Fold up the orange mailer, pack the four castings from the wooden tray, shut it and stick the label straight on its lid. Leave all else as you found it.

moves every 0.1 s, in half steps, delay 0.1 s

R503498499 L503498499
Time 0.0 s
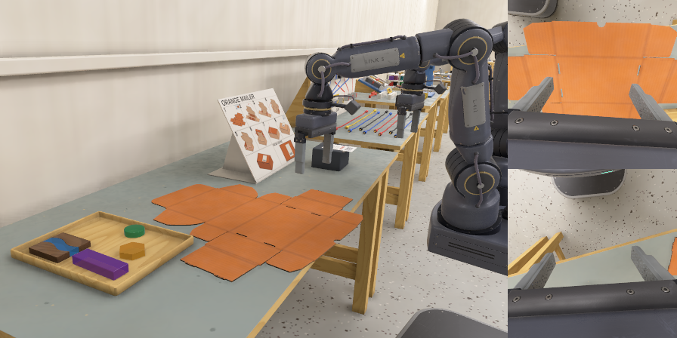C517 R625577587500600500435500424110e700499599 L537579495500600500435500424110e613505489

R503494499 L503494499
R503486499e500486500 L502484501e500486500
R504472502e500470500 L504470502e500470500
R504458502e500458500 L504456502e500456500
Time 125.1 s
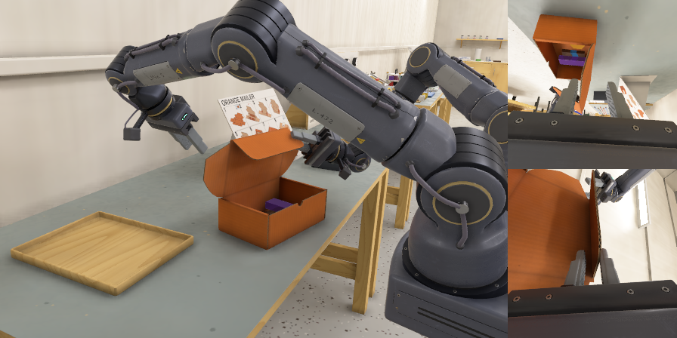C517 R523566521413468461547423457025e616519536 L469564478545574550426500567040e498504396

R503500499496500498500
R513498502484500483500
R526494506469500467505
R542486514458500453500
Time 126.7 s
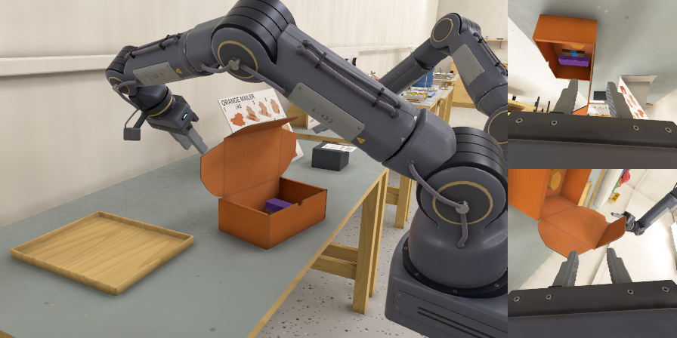C517 R546562547426526438526426438040e625501529 L469564478545574550426500567040e498504396

R500502531558464508500
R491504522559464511500
R484504515559464511500
R475504506558464508500
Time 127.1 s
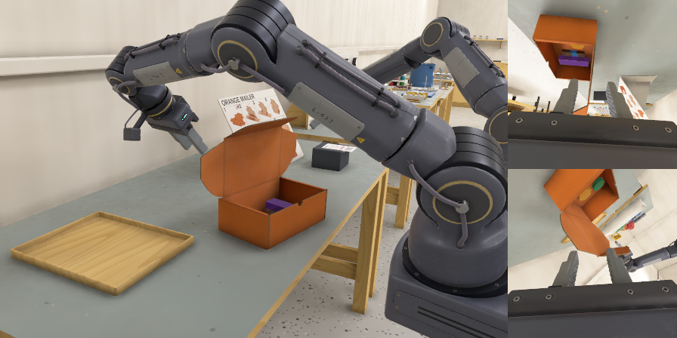C517 R545563552440548436548458423040e619503529 L469564478545574550426500567040e498504396

R469502500558464508500
R461502492556466509500
R460502487549468508500
R465500485541474507500
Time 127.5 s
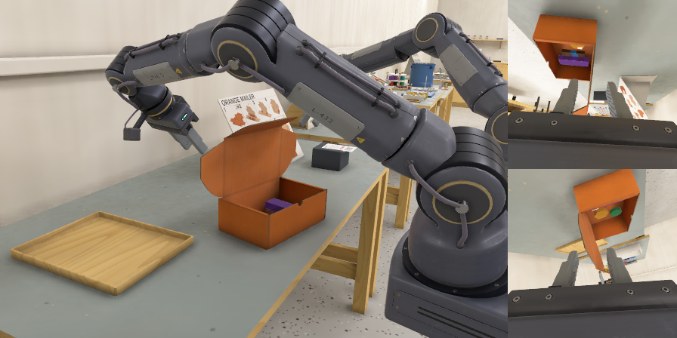C517 R537564551452568445569491428040e612499525 L469564478545574550426500567040e498504396

R474500490529482505500
R487500494516492503500
R497500496
hold
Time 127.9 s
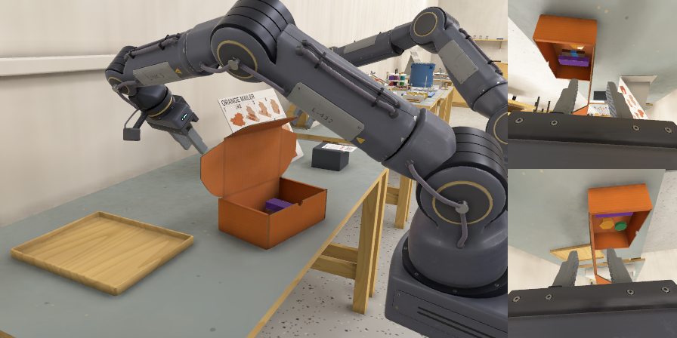C517 R534564550454574451575502433040e610497522 L468564478545574550426500567040e498504396

hold
R488518488500500500500 L514518511503500504500
R476536477502498501500 L528538525505498504500
R470546470 L534546530505498504500
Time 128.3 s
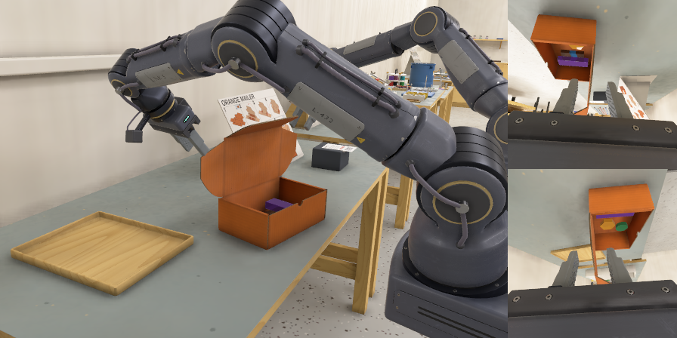C517 R532566548454574451575502433040e610497522 L470566480544574551426499567040e498504396

R476538475501498503460 L528538525503498504460
R485524484501500503500 L519522516
hold
hold
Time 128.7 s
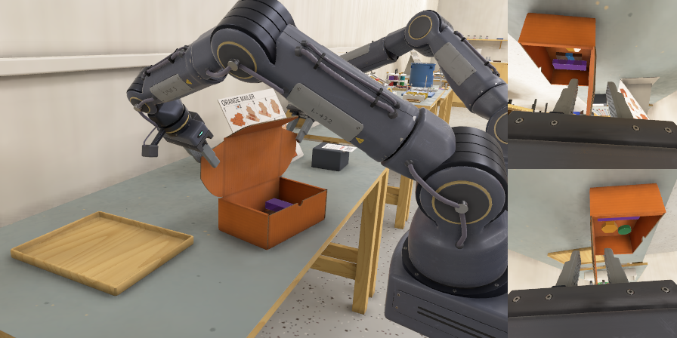C517 R527573545454574452575504434019e607499522 L475573484542574552425496566032e498504396

hold
hold
hold
R503498499
